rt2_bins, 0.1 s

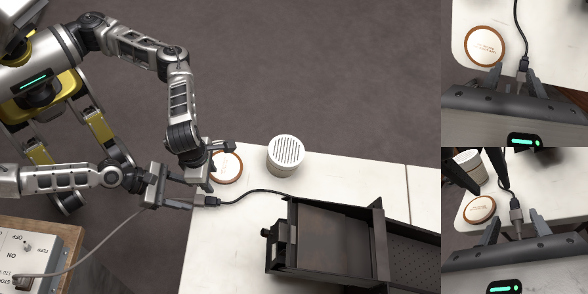R 598 167 49, 59 66 -46, 75 -67 0, 58. L 612 230 93, 21 20 -96, 72 -70 1, 48. Camera 938 -17 1041, -36 30 -88, 60 80 3

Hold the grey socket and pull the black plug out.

0 128 128 128 128 128 128 120 128 126 127 125 131 130 143
